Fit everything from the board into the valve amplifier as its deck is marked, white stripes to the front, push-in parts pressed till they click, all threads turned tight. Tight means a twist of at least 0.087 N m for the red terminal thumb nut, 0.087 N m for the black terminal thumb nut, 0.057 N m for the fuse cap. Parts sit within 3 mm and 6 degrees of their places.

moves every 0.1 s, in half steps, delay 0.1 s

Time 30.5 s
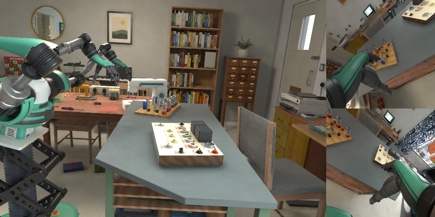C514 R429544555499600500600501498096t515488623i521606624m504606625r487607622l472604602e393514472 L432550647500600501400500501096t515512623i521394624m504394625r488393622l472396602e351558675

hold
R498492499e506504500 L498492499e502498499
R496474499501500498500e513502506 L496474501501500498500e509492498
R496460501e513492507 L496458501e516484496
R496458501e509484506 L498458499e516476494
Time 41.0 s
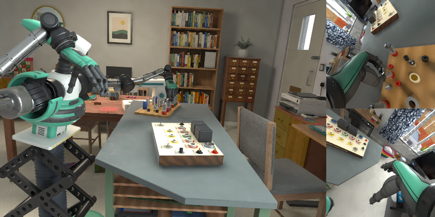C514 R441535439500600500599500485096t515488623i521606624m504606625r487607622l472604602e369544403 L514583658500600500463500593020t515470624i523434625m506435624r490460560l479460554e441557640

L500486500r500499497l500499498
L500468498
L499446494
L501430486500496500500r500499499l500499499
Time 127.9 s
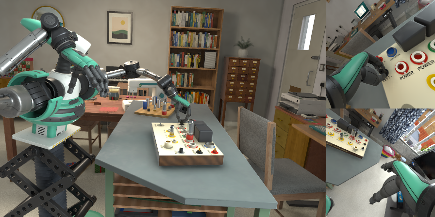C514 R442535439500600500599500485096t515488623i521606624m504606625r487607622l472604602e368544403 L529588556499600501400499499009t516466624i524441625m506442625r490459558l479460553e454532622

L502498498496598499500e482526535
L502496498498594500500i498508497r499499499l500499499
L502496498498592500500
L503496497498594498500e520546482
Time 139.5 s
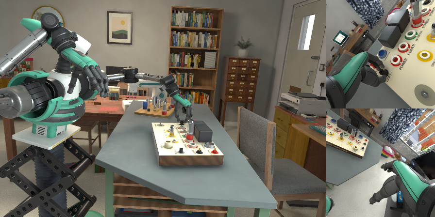C514 R442535439500600500599500485096t515488623i521606624m504606625r487607622l472604602e369544403 L529588556500600500405500531021t515472624i524435626m506435625r490460566l478461560e451542629

L500502500502388502500
L500500498502382500500e544480416
L500500498502380500500e543476401
L500498500504380501500
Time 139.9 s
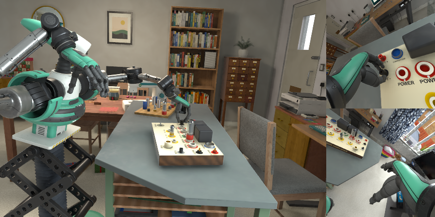C514 R442535439500600500599500485096t515488623i521606624m504606625r487607622l472604602e369544403 L530588556500600499413500451021t515472624i524435626m507435625r490460566l478461560e458540618

L498500500503380503500i500502499e533496384
L497502497503382505500t500495500i500506499m500504500e517478379
L496502499501384504500i500505500e509470371
L497496497502410500500i500504500m500505500
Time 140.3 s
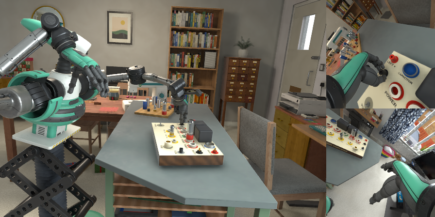C514 R442535439500600500599500485096t515488623i521606624m504606625r487607622l472604602e369544403 L530589556500600500481500402016t515469624i524438625m507437625r490460566l478461560e464537594

L498494498502456500500t500501500i500504500m500505500
Lt500494498i499503499m499503499l501500499
Lt501486496i498506498m499505497r500500497l501500497
Lt502482494i498506497m499506496
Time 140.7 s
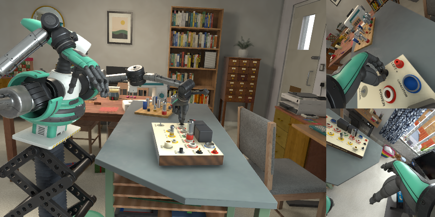C514 R442535439500600500599500485096t515488623i521606624m504606625r487607622l472604602e369544403 L530588556499600500511500401013t515468624i524440625m506440625r490460566l479461559e465536581

Lt501487496i499505498m500504498r500500497l501500497
L498498500500508500500t501485495i499508497m500505498r500500497l501499497e498490508
L500498502498546498500t501484494i499509497m500507497e495470548
L500498502498586498500t500486495m500506497r500500497l500500498
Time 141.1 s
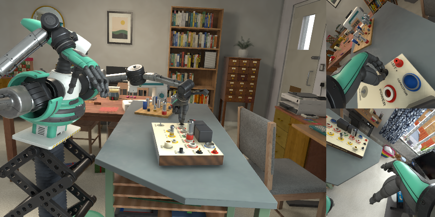C514 R442536439500600500599500485096t515488623i521606624m504606625r487607622l472604602e369544403 L530588556500600500505500400010t516465624i524439625m506440625r490460561l479461555e465535581

L499498504498608500500t500488496i499507498r500499497l500500498
L501498504498616500500t500486495i498508497l500500498e475472609
L502498502498618500500t501483494i498508497m500507497r500499498l500499498
L502498502498618500500r500499498
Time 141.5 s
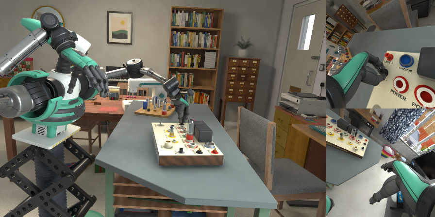C514 R442535439500600500599500485096t515488623i521606624m504606625r487607622l472604602e368544403 L529589556500600500432500427010t515466624i524441625m506441624r490459558l479460553e461529602

L502498502498618500500m500506498l500499499e459512599
L502496500498616500500r500499499l500499499
L502496500498608500500e466524568
L504496501497600497500
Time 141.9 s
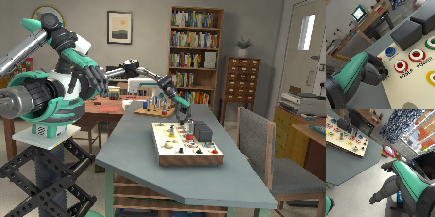C514 R442536439500600500599500485096t515488623i521606624m504606625r487607622l472604602e369544403 L529589556499600501400499504010t515466624i524440625m506441625r490458557l478459551e453530622

L502496498497594497500
L502496498496592499500
L505496497498592500500
L505494497498594500500e523554479
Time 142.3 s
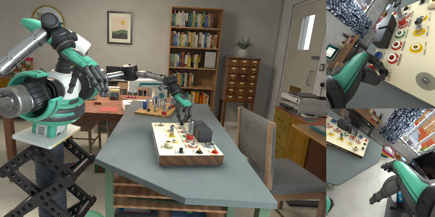C514 R442535439500600500599500485096t515488623i521606624m504606625r487607622l472604602e368544403 L529589556499600500426499567010t516466624i524440625m506441625r490458557l478459551e450537629

L503494497498600500500e534566459
L503496497496604499500t499482493r499499499l500499500
L503496497496608499500
L501494496498596500500t499490497i499504499m500503499
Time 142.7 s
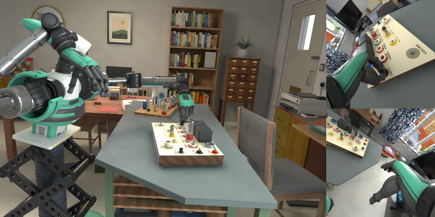C514 R442535439500600500599500485096t515488623i521606624m504606625r487607622l472604602e369544403 L530589557500600500490500600010t517466624i524440625m507442625r490457556l478458551e457548621

L501494494498562500500t500499500i500501500m500501500r501501501l500501500
L499496494500532500500t500501500i500500499m500499500
L498496498502514500500t499501500i500499500m500498500
L498498500502502502500t498501500i500498500m500497500
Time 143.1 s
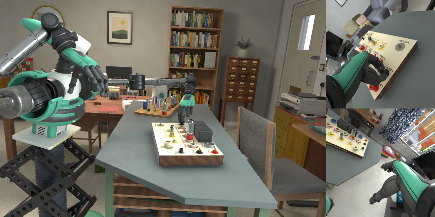C514 R442535439500600500599500485096t515488623i521606624m504606625r487607622l472604602e369544403 L530588556501600499530501595014t518469625i524439625m507441625r491458557l478459551e463549606

L500498500502490502500t499501499i500497500m500497500
L500500500502466500500t499501499i500499500
L500500500502430500500e465500589
L497500503502404500500m500499500
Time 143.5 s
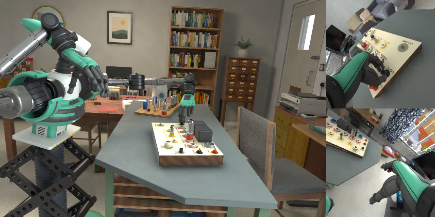C514 R442536439500600500599500485096t515488623i521606624m504606625r487607622l472604602e369544403 L530588556500600500514500599019t517471624i524437625m507438625r491458557l478459551e462549609

L495498503500394500500
L498498500500396500500
L498500498500400500500i500499500m500498500r500501503l501500501e467472544
L498500500500402500500t499500500r499501504l501502505
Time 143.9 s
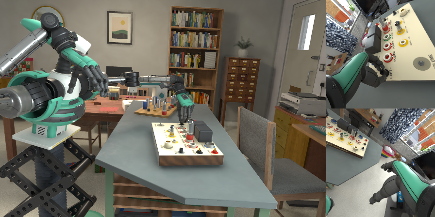C514 R442535439500600500599500485096t515488623i521606624m504606625r487607622l472604602e369544403 L530588556500600501442499581019t516471624i524437625m507437625r491458557l478459551e453547627

L498500500500402500500
L500500500500400500500i500499500l500501503e509488486
L500500500500396500500r500500502l500500502
L500500500500390502500
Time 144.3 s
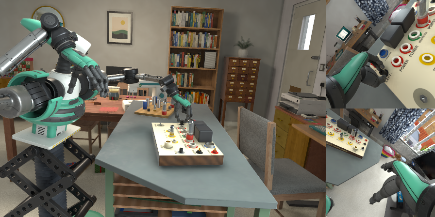C514 R442535439500600500599500485096t515488623i521606624m504606625r487607622l472604602e369544403 L530588556500600500403500523020t515471624i524436625m507436625r490459561l478461555e451542629

L502498500502384500500r500500502l501500502
L500500500504380501500r500500502e546482406
L498500500503378503500r500500502l500500502
L498500500503380503500r500500502l500500502e536494389
